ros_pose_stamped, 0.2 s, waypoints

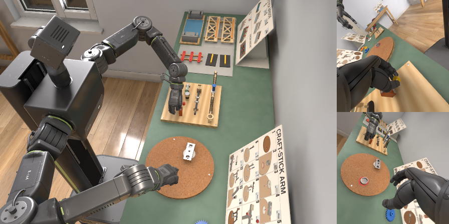R 479 -240 198, 0 0 -100, 56 83 0, 47, tips 13 10 104, 20 69 106, 5 69 105, -9 34 55, -18 33 50. L 415 205 33, 0 0 -100, 0 100 0, 8, tips 13 -28 104, 19 -49 106, 5 -47 105, -8 -34 48, -18 -34 43. Base. Camera 604 -599 1014, -16 62 -77, 98 20 -5
right_pose: {position: {x: 0.4785, y: -0.2405, z: 0.1976}, orientation: {x: 0.291, y: 0.957, z: 0.000, w: 0.002}}
right_gripper: {position: 0.0465}
right_thumb: {thumb_x: 0.0128, thumb_y: 0.0097, thumb_z: 0.1044}
right_index: {index_x: 0.0203, index_y: 0.0689, index_z: 0.1056}
right_middle: {middle_x: 0.0054, middle_y: 0.0688, middle_z: 0.1052}
right_ring: {ring_x: -0.0085, ring_y: 0.0338, ring_z: 0.0554}
right_little: {little_x: -0.0179, little_y: 0.0326, little_z: 0.0500}
left_pose: {position: {x: 0.4150, y: 0.2050, z: 0.0334}, orientation: {x: -0.001, y: 1.000, z: -0.001, w: 0.002}}
left_gripper: {position: 0.0077}
left_thumb: {thumb_x: 0.0127, thumb_y: -0.0278, thumb_z: 0.1039}
left_index: {index_x: 0.0192, index_y: -0.0486, index_z: 0.1055}
left_middle: {middle_x: 0.0053, middle_y: -0.0474, middle_z: 0.1051}
left_ring: {ring_x: -0.0082, ring_y: -0.0344, ring_z: 0.0478}
left_little: {little_x: -0.0182, little_y: -0.0340, little_z: 0.0435}
base: {forward: 0.0000, left: 0.0000, turn_left: 0.000}

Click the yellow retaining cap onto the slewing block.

right_pose: {position: {x: 0.4785, y: -0.2407, z: 0.1975}, orientation: {x: 0.291, y: 0.957, z: 0.000, w: 0.002}}
right_gripper: {position: 0.0468}
right_thumb: {thumb_x: 0.0127, thumb_y: 0.0098, thumb_z: 0.1045}
right_index: {index_x: 0.0202, index_y: 0.0691, index_z: 0.1056}
right_ring: {ring_x: -0.0086, ring_y: 0.0338, ring_z: 0.0550}
right_little: {little_x: -0.0177, little_y: 0.0326, little_z: 0.0500}
left_pose: {position: {x: 0.4330, y: 0.1709, z: 0.0619}, orientation: {x: -0.001, y: 1.000, z: -0.001, w: 0.002}}
left_gripper: {position: 0.0000}
left_thumb: {thumb_x: 0.0154, thumb_y: -0.0485, thumb_z: 0.0956}
left_index: {index_x: 0.0172, index_y: -0.0361, index_z: 0.1004}
left_middle: {middle_x: 0.0044, middle_y: -0.0378, middle_z: 0.1001}
left_ring: {ring_x: -0.0082, ring_y: -0.0345, ring_z: 0.0475}
left_little: {little_x: -0.0179, little_y: -0.0340, little_z: 0.0435}
base: {forward: 0.0000, left: -0.0001, turn_left: 0.000}
